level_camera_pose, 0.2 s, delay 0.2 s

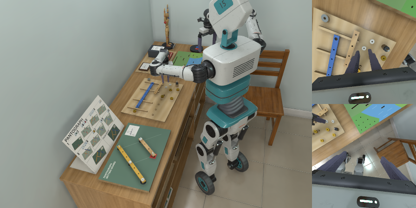R 311 1012 1778, 0 100 0, 85 0 53, 128. L -19 1262 1721, 0 100 0, 99 0 14, 32. Base. Camera 1344, -5 66 75, 100 8 0
R578753694500600500585500553128 L495816680500600500599500514032 B500500500

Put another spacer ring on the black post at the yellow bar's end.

L495826680500600500599500514032
